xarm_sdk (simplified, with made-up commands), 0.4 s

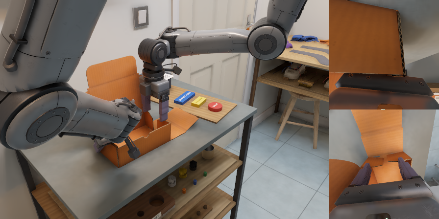R 412 -101 82, 0 0 -100, -99 13 0, 77. L 461 92 29, 64 -1 -77, 12 99 9, 16. Base. Camera -131 468 522, 58 -66 -48, -76 -65 -2
right.set_servo_cartesian([411.7, -101.0, 82.2, -179.8, 0.0, -97.3])
right.set_gripper_position(697)
left.set_servo_cartesian([461.4, 92.1, 29.4, 173.6, 39.1, 168.9])
left.set_gripper_position(145)
base.move(0.0, 0.0, 0.0)

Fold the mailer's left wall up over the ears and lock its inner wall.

right.set_servo_cartesian([386.1, -137.5, 99.3, -179.5, -0.2, -115.2])
right.set_gripper_position(344)
left.set_servo_cartesian([454.1, 94.3, 13.1, 171.8, 42.1, 167.5])
left.set_gripper_position(92)
base.move(-0.2, 0.0, 0.0)
